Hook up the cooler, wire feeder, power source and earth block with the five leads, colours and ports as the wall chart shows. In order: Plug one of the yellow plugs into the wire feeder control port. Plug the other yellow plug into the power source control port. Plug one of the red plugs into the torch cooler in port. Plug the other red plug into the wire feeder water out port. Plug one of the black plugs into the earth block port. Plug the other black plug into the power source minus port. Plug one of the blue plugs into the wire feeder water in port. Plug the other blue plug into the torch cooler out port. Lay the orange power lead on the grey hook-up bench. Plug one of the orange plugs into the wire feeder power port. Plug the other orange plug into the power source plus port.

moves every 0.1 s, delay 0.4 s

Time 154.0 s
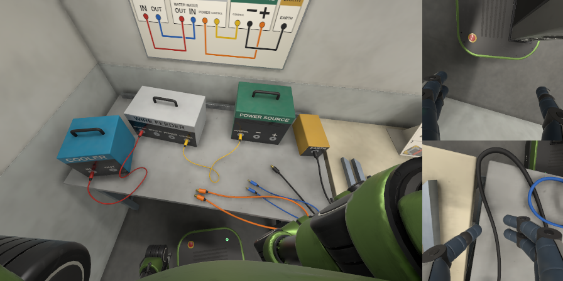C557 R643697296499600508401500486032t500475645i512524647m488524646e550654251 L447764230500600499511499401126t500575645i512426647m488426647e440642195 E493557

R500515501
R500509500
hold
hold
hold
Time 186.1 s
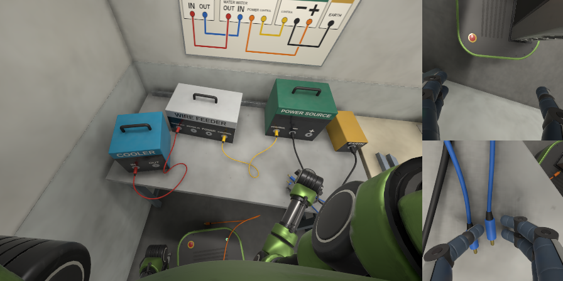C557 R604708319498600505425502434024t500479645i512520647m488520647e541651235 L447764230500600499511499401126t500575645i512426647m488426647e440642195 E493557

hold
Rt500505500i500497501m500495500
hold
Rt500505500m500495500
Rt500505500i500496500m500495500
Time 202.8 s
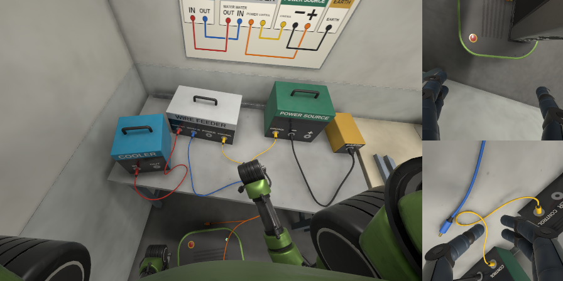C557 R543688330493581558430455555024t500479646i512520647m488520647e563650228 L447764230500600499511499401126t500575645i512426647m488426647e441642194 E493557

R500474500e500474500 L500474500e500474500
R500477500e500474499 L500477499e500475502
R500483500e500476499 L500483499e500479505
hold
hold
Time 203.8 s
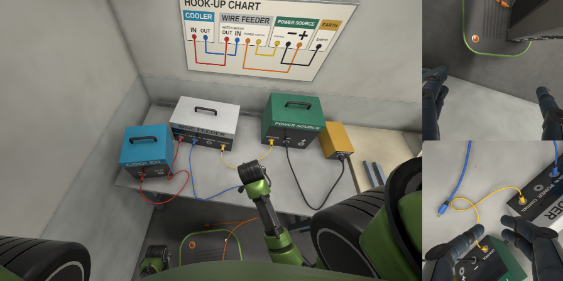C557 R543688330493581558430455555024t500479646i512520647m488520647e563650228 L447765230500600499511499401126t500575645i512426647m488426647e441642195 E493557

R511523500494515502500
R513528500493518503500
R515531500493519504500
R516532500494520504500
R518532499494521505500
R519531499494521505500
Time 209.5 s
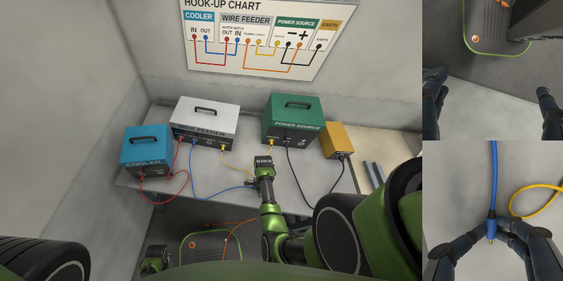C557 R566733325509599513496487599010t500485644i512513647m488510647e554654251 L447765230500600499511499401126t500575645i512426647m488426647e441642195 E493557

R500467498515498499500
R500464497517498499500
R500470498514498499500
R500481499
R500492500504499500500
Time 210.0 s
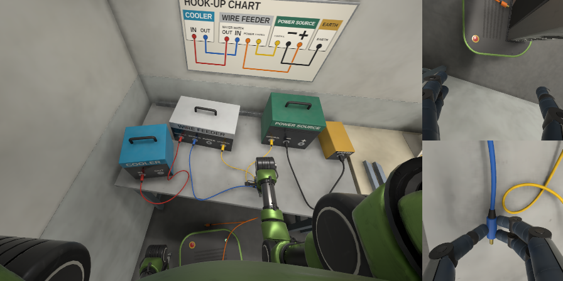C557 R566727324509597523495477597009t500486644i512513647m488510646e553654245 L447764230500600498511498401126t500575645i512426647m488426647e441642194 E493557

hold
hold
hold
R492489502501496500500
R484477505503491500500
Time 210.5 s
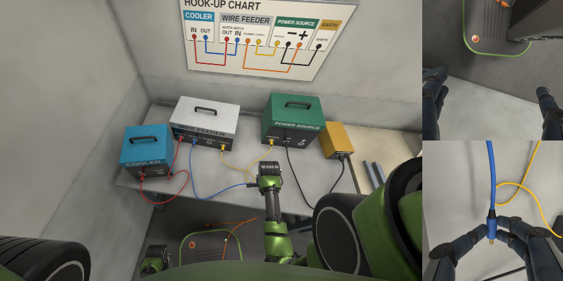C557 R566717325509592538492463593009t500486644i512513647m488510646e553652235 L447765230500600499511499401126t500575645i512426647m488426647e441642195 E493557

R476468507507486499500
R473465508511484500500
R470464508513482500500
R468464508514482500500t500516493i500484493
R464466508513481500500
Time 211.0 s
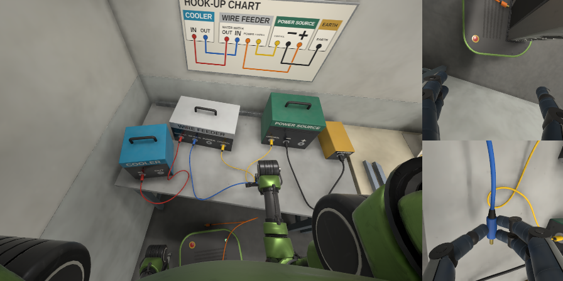C557 R561711326506591541485460590009t500486644i512513647m488510646e553652233 L447765230500600499511499401126t500575645i512426647m488426647e441642194 E493557

R460468508513481501500
R454471508511480502500
R450473507510479502500
R444477506509478502500
R441482505508478501500
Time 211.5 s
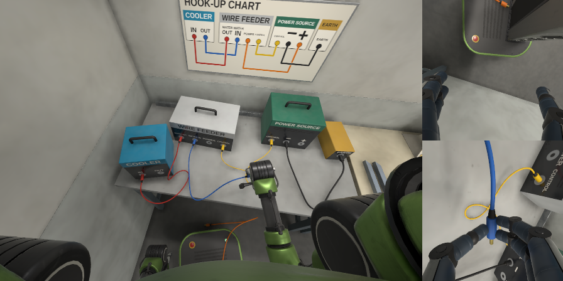C557 R549698330495582556464446576009t500486644i512513647m488510646e557650227 L447765230500600499511499401126t500575645i512426647m488426647e441642195 E493557

R437487504506478501500
R436491504503478501500
R434495503501478500500
R434497502499479499500
R434501500498479498500
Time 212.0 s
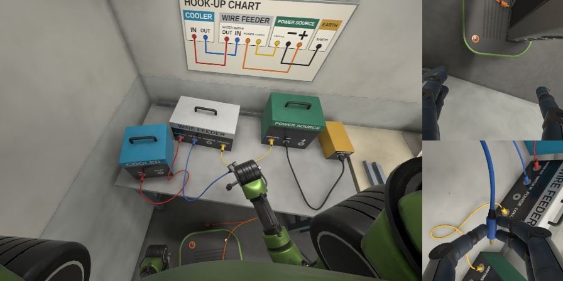C557 R526687333475574563445436554009t500486644i512513647m488510646e564650229 L447765230500600499511499401126t500575645i512426647m488426647e441642195 E493557

R434504498497480497500
R435508495495480495500
R435511493494481494500
R437516491493481493500
R438520488491481492500
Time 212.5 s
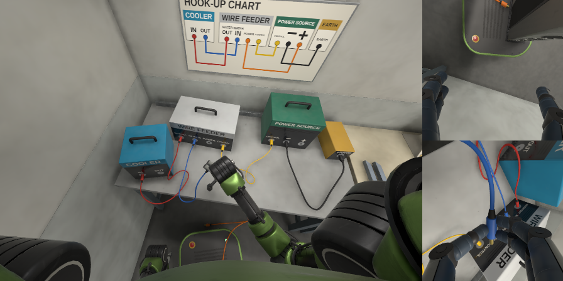C557 R497686334458574553430437534009t500486644i512513647m488510646e562653243 L447765230500600499511499401126t500575645i512426647m488426647e441642194 E493557

R441524486490482490500
R443527484490482490500
R446530482493482491500
R447533482495481494500
R449536484497480497500
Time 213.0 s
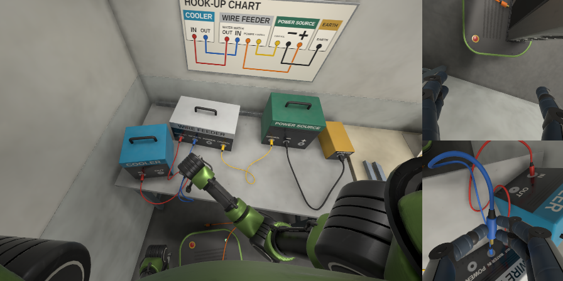C557 R470693330454583533417447518009t500486644i512513646m488510646e548654259 L447765230500600499511499401126t500575645i512426647m488426647e441642194 E493557

R450538489499479500500
R454537501500480501500
R460535513500481501500
R473526524500487501500
R486517529
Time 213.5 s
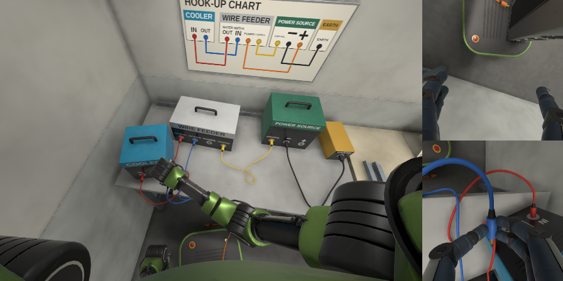C557 R447707323458590513409458498009t500486644i512513646m488510646e529649269 L447765230500600499511499401126t500575645i512426647m488426647e441642194 E493557

R496508522
R500503512
hold
hold
hold
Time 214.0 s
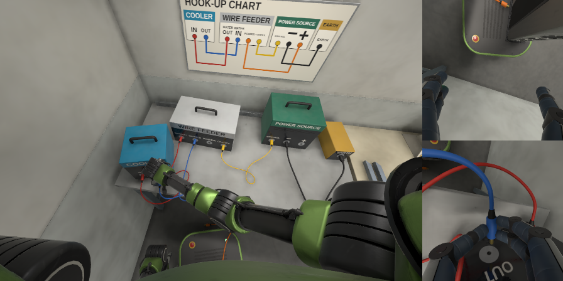C557 R433719330455589503412457480009t500486644i512513646m488510646e513640279 L447765230500600498511498401126t500575645i512426647m488426647e442642194 E493557

hold
hold
R501500502500501500500
R502500504500502500500
R502500506
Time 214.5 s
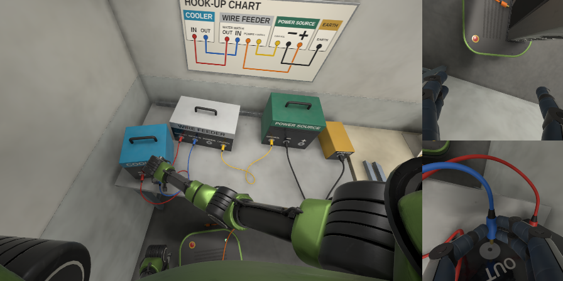C557 R433720331455589504412457480009t500486644i512513646m488510646e513640280 L447765230500600499511499401126t500575645i512426647m488426647e441642194 E493557

R501500506500502501500
R501499507
R501499507
R501499507
R500500507
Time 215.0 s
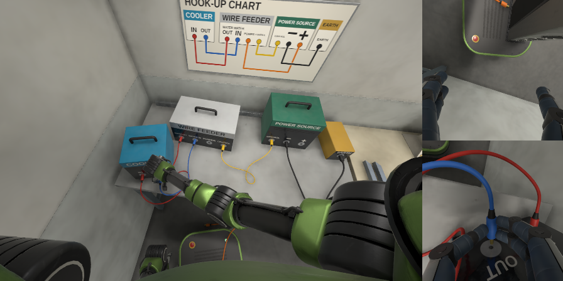C557 R433720333455589505412457481009t500486644i512513646m488510646e512639281 L447765230500600499511499401126t500575645i512426647m488426647e441642194 E493557

R500499507
R500499507
R500499505501500500500
hold
hold
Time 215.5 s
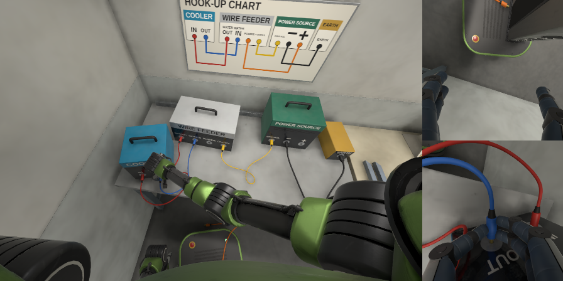C557 R433720336455589505412456482009t500486644i512513646m488510646e511638283 L447765230500600499511499401126t500575645i512426647m488426647e441642194 E493557

hold
hold
Rt500521490i500482492m500484492
Rt500528484i500477488m500478488
Ri500476488m500477488
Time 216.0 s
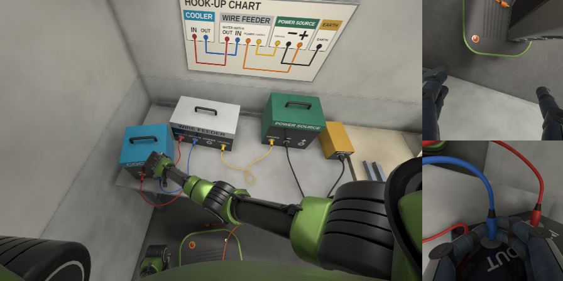C557 R433720337455589505412457482009t500486644i512513646m488510646e510637284 L447765230500600499511499401126t500575645i512426647m488426647e441642194 E493557

Rt500528484
Rt500521490i500482492m500484492
Rt500507498i500495498m500497498
Rt500496501i500504500m500506500
Rt500495501i500505500m500508500
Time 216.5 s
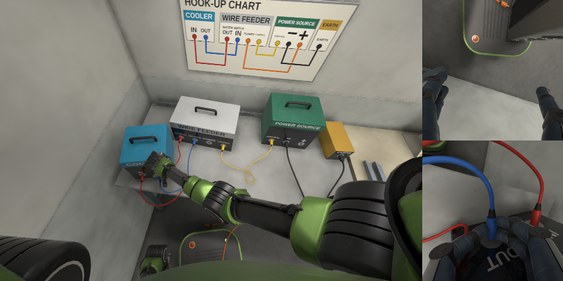C557 R433720337455589505412457482008t500487644i512513646m488510646e510637284 L447765230500600499511499401126t500575645i512426647m488426647e441642194 E493557

Rt500495502i500504500m500508501
Rt500496501m500504500
R501500497t500497501i500501500m500501500
R502500494
hold
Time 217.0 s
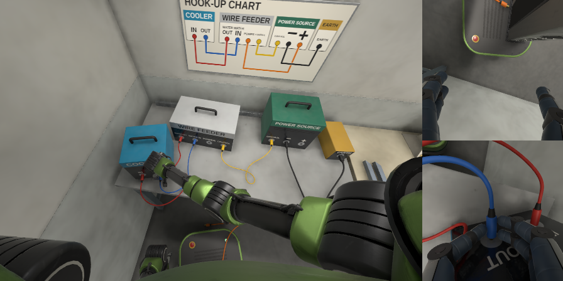C557 R433720337455589505412457482016t500483645i512516646m488516646e510637284 L447765230500600499511499401126t500575645i512426647m488426647e441642194 E493557

hold
hold
Rt500500501
Rt500505500i500495500m500496500
Rt500506499
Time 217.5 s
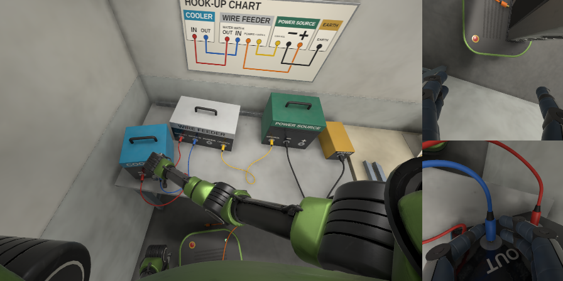C557 R433720336455589505412457482021t500480646i512518647m488518646e511638283 L447765230500600499511499401126t500575645i512426647m488426647e441642194 E493557

Rt500507499i500495500m500496500
Rt500501499i500495500m500496500
Ri500499500m500496501
Ri500500499m500496500
Rm500495500
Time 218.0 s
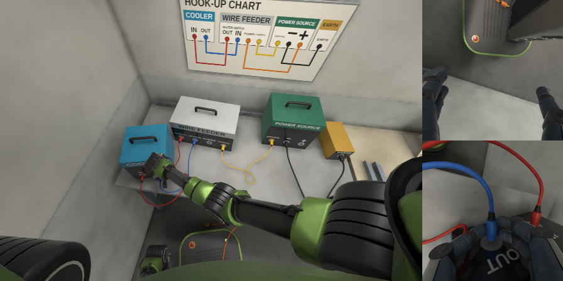C557 R433720336455589505412457482015t500483646i512515647m488515646e511638283 L447765230500600499511498401126t500575645i512426647m488426647e441642194 E493557

R501499499i500498500m500499500
Rt500513495i500489497m500491496
Rt500524488i500481492m500482491
Rt500531482i500475487m500476487
hold
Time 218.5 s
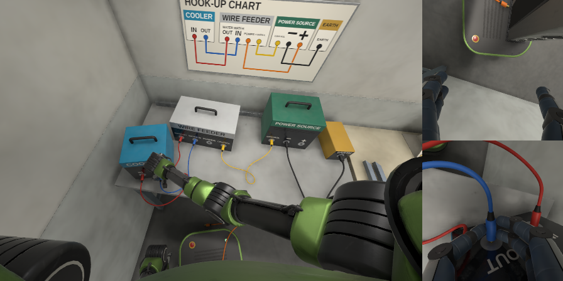C557 R433720336455589505412457482013t500482646i512514646m488511647e511638283 L447765230500600499511499401126t500575645i512426647m488426647e441642194 E493557

hold
Rt500528484
hold
hold
hold
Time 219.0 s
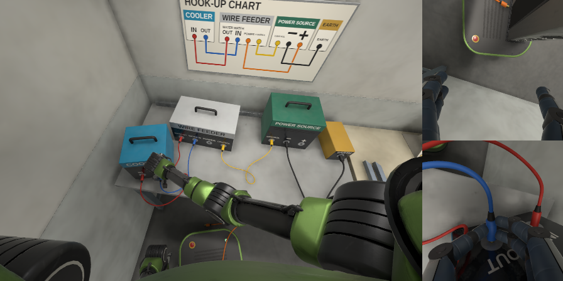C557 R433720336455589505412457482008t500486644i512512646m488510646e511638283 L447765230500600498511498401126t500575645i512426647m488426647e441642194 E493557

hold
R501498498
hold
hold
R501498498
hold
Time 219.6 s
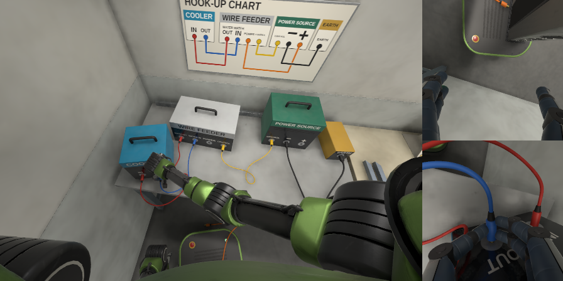C557 R433720336455589505412457482008t500486644i512512646m488510646e511638283 L447765230500600498511498401126t500575645i512426647m488426647e441642194 E493557

hold
R501498501
R501498503
R500498506
R500498508
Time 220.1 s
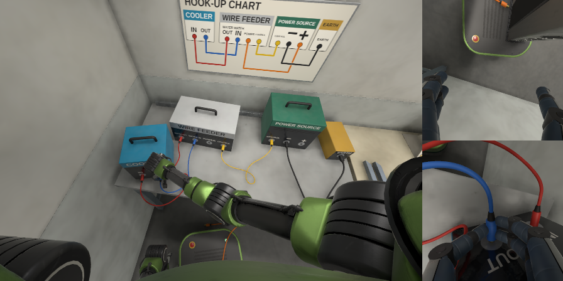C557 R433720336455589505412457482008t500486644i512512646m488510646e511638282 L447765229500600498511498401126t500575645i512426647m488426647e441642194 E493557

R499498510
R499498510
R499498510
hold
R499498509
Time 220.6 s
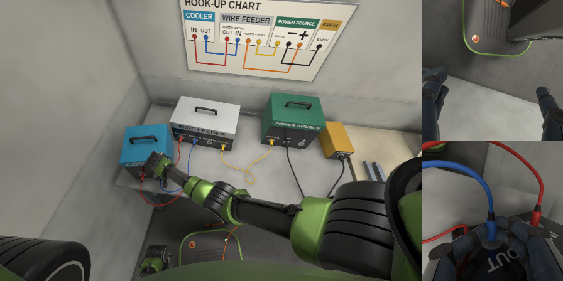C557 R433720337455589505412457482008t500486644i512512646m488510646e510637284 L447765230500600499511499401126t500575645i512426647m488426647e441642195 E493557

hold
R500498502
R501498499
R501498497
R501498495
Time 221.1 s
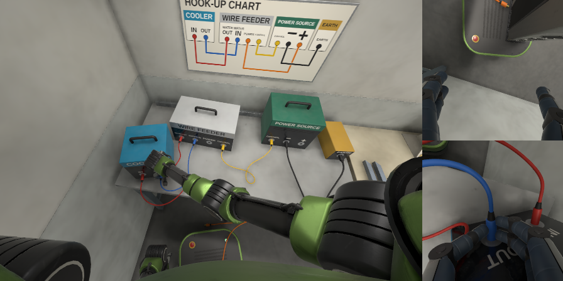C557 R433720339455589505412457482008t500486644i512512646m488510646e509636286 L447765230500600499511499401126t500575645i512426647m488426647e441642195 E493557

hold
hold
hold
hold
hold
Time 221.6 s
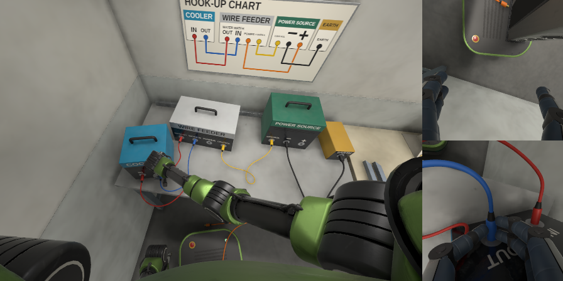C557 R433720337455589505412457482008t500486644i512512646m488510646e510637283 L447765229500600498511498401126t500575645i512426647m488426647e441642194 E493557

hold
R501499497
R501499499i500476488
Rt500520490i500483492m500485492
Rt500505498i500497498m500499498
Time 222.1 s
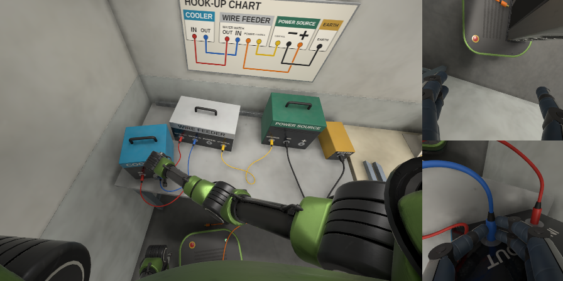C557 R433720337455589506412457482008t500486644i512512646m488510646e511637283 L447765229500600498511498401126t500575645i512426647m488426647e441642194 E493557

Rt500494501i500507500m500509500
Rt500493502i500508500m500511500
R501499499t500493502i500508500m500511501
Rt500494502i500504501m500505501
Ri500501500
hold
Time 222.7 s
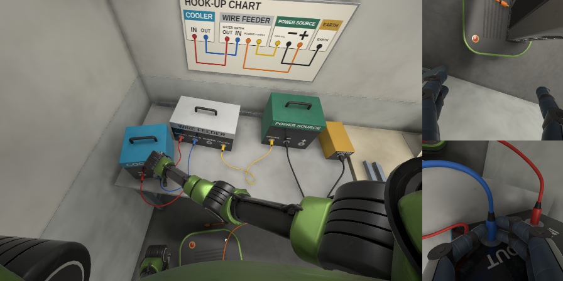C557 R433720338455589505412457482012t500484644i512514646m488512646e510637284 L447765230500600499511499401126t500575645i512426647m488426647e441642194 E493557

hold
Rt500499500
hold
R502500500t500500499
hold
Rt500501500
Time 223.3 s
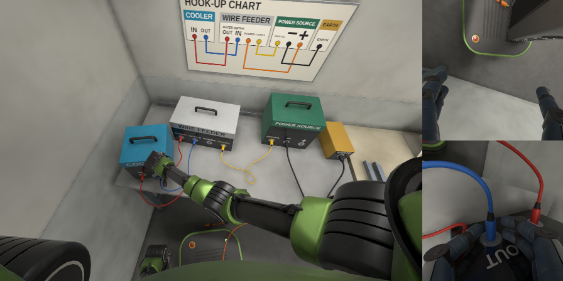C557 R433720338455589505412457482027t500477646i512520646m488521647e510637284 L447765230500600499511499401126t500575645i512426647m488426647e441642194 E493557

Rt500501500
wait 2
R508487495t500495500i500505500m500504500
R514473490t500491500i500508500m500507500
R518458483500499499500t500490500i500507500
R519450477501498497500t500492500
R524450474502497495500
R533456475502497494500t500499500
R546470482502496493500t500503500
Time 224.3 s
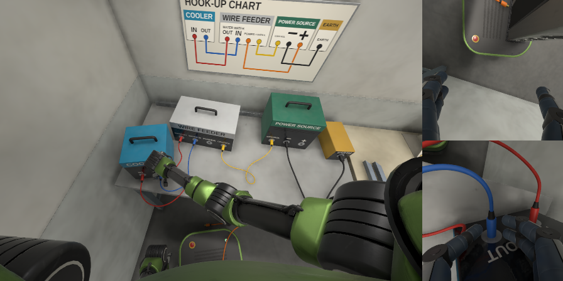C557 R436715336455589506412457482035t500473645i512525646m488525647e516641280 L447765230500600498511498401126t500575645i512426647m488426647e442642194 E493557

R557483491502496493500
R564494498502496493500t500503500
R567499502502497494500
R567501503503496494500
R567501503503496494500
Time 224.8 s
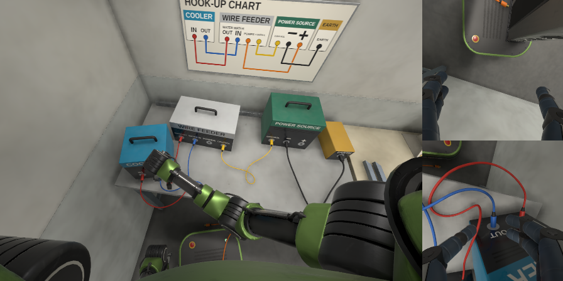C557 R446698328461592506410463477043t500468645i512528646m488528647e524647273 L447765230500600499511499401126t500575645i512426647m488426647e441642194 E493557

R566501503503496493500
R566501503503497493500
R566502503503497493500
R566502503503497493500
R566502503504496493500
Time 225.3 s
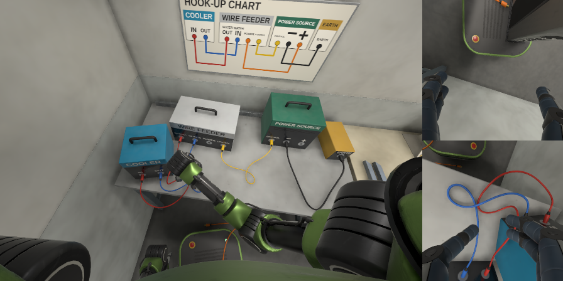C557 R476697328469595508409473470040t500471645i512528646m488528647e544653262 L447765230500600499511499401126t500575645i512426647m488426647e441642194 E493557

R566502503504496494500
R566502503504496494500
R566501503504497494500
R566501503504497493500
R566502503504497493500
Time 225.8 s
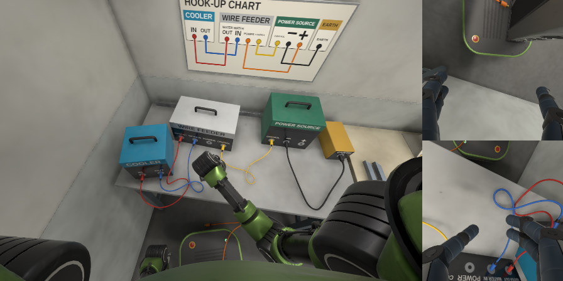C557 R502698329477597510408482465040t500471645i512528646m488528647e554654253 L447765230500600499511499401126t500575645i512426647m488426647e441642194 E493557

R564502503504497493500
R560502502504497494500
R551501502503497495500
R541501502503498496500
R526501502502499497500
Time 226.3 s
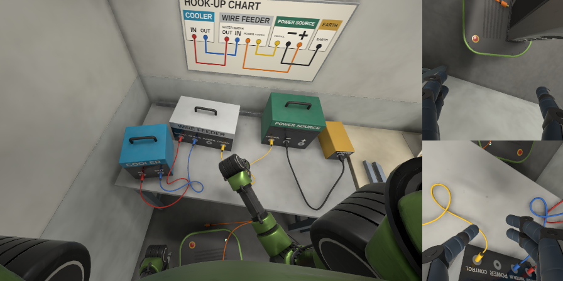C557 R533698331485598514409492459040t500471645i512528646m488528647e561652237 L447765230500600499511499401126t500575645i512426647m488426647e441642195 E493557

hold
hold
hold
hold
hold
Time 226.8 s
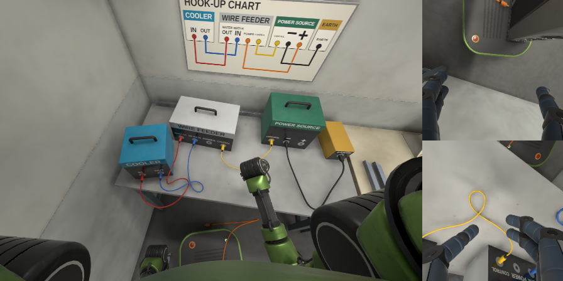C557 R550699332490598517410499456040t500471645i512528646m488528647e559651231 L447765230500600499511499401126t500575645i512426647m488426647e441642195 E493557

hold
R499500500
R498500500
hold
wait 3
B494500500
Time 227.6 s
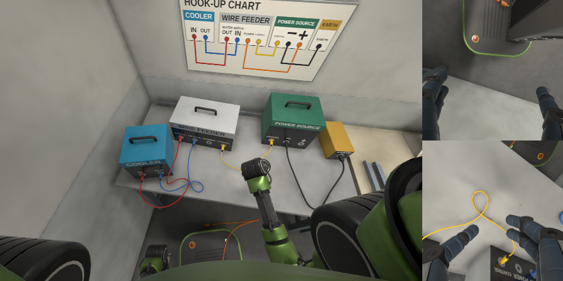C557 R551699332491598518410500456040t500471645i512528646m488528647e559651231 L447765230500600499511499401126t500575645i512426647m488426647e441642195 E493557

B482500500
B469500500
B459500500
B450500500
B442500500
B438500500
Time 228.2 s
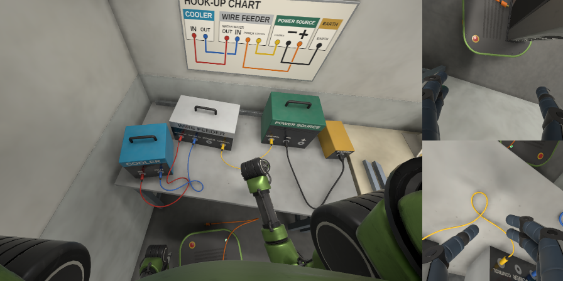C557 R551700331491598517410500456040t500471645i512528646m488528647e560651225 L447764228500600498511498401126t500575645i512426647m488426647e441642189 E493557

B438500500
B441500500
B445500500
B452500500
B461500500
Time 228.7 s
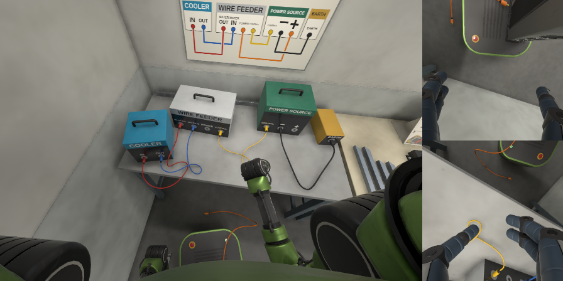C557 R551699332491598518410500456040t500471645i512528646m488528647e559651228 L447765230500600499511499401126t500575645i512426647m488426647e441642192 E493557

B473500500
B485500500
hold
hold
hold
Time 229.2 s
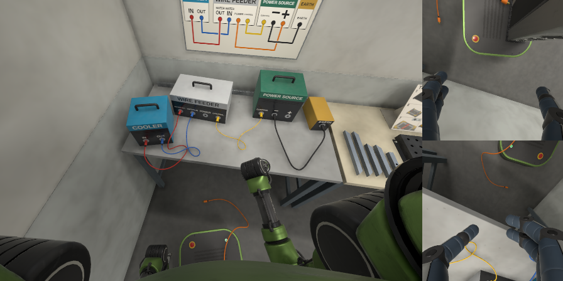C556 R551699333491598518410500456040t500471645i512528646m488528647e559651232 L447765231500600499511499401126t500575645i512426647m488426647e441642196 E493557

hold
hold
hold
hold
hold
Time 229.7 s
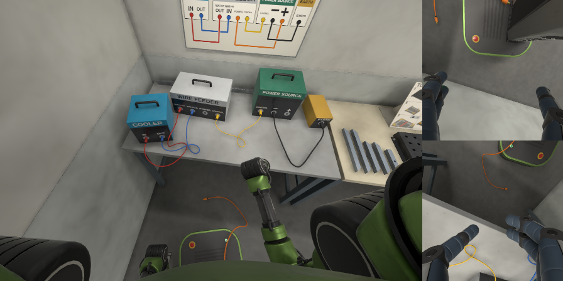C557 R551699332491598518410500456040t500471645i512528646m488528647e559651230 L447765230500600498511498401126t500575645i512426647m488426647e441642194 E493557

hold
hold
R509512498499499499500t500502500i500499500m500498500 L501496515503500500500
R519524494498498499500t500503500i500498500 L502492530507500500500
R530538491497496498500t500509498i500494499m500493498 L502487546511500499500
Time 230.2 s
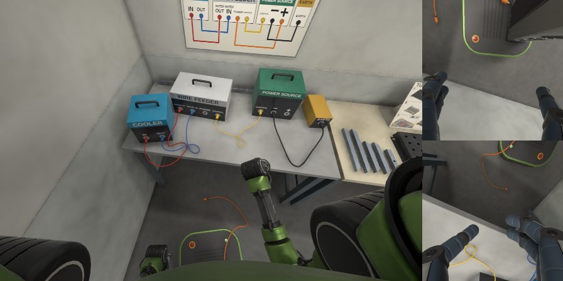C557 R551699332491598518410500456040t500471645i512528646m488528647e559651231 L447765230500600499511499401126t500575645i512426647m488426647e441642195 E493557

R536545489497496498500t500502500i500498500m500498500 L502483555513500499500
R540550489496495498500 L501479560514500500500
R541552488496495497500t500497501m500502501 L500476562514500500500
R540552488496495497500 L500473561514500500500
R538549489497495497500 L499470560515500500500
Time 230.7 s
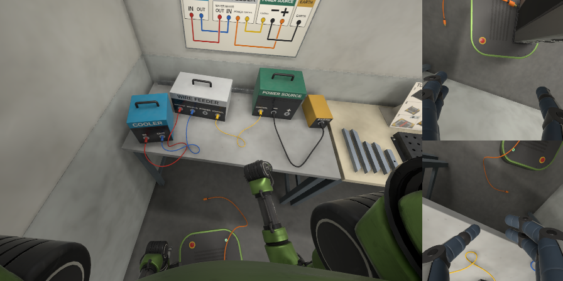C557 R558708330492599515412500453031t500476645i512525646m488524646e557650228 L448762240501600507511507401126t500575645i512426647m488426647e442642196 E493557

R532542490497496497500 L498468558515500500500
R526533492498497498500 L497466557515500500500
R516520495499498498500 L496464556515500501500
R508510497 L496461554516500501500
L495459552516499501500
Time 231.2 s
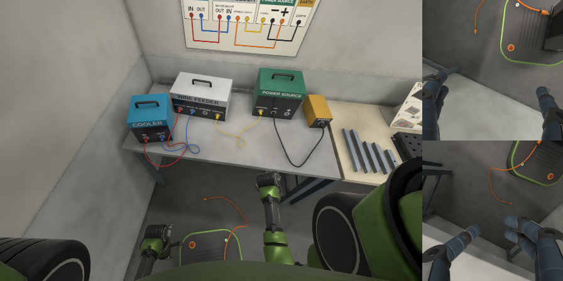C557 R573727326494599509415499448034t500474645i512525646m488525647e551651228 L448752264501597525511525404126t500575645i512426647m488426647e443643197 E493557

L494457550516499501500
L493455548515499502500
L493452546515500502500
L493450544515500502500
L492449542515500502500
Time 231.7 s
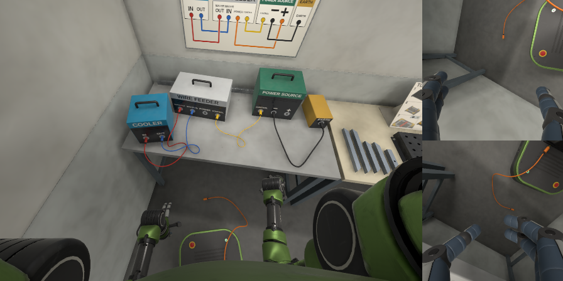C557 R579736323495600507417500445034t500474645i512525646m488525647e549651231 L446736288500589546511545412126t500575645i512426647m488426647e444644199 E493557

L491447540516499502500
L491446537516499502500
L491444534516499502500
L490442532515499503500
L490441529515499503500
